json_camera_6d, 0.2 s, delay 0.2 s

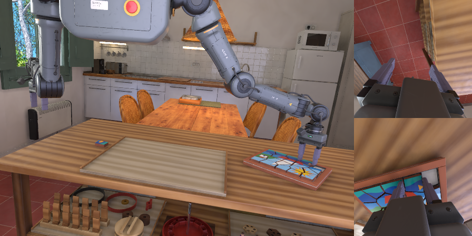R 559 178 1070, -8 97 23, 65 23 -73, 50. L -709 -62 1285, -7 97 23, 82 19 -54, 94. Base. Camera 423, 7 -97 -23
{"right": {"position": [0.559, 0.178, 1.070], "rotation": [0.756, -0.096, 0.647, 0.650, 0.227, -0.725], "gripper": 0.050}, "left": {"position": [-0.709, -0.062, 1.285], "rotation": [0.568, -0.153, 0.809, 0.820, 0.187, -0.541], "gripper": 0.094}, "base": [0.000, 0.000, 0.000]}

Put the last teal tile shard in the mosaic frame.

{"right": {"position": [0.560, 0.170, 1.068], "rotation": [0.756, -0.097, 0.647, 0.650, 0.227, -0.725], "gripper": 0.062}, "left": {"position": [-0.709, -0.062, 1.285], "rotation": [0.568, -0.153, 0.809, 0.820, 0.187, -0.541], "gripper": 0.094}, "base": [0.000, 0.000, 0.000]}
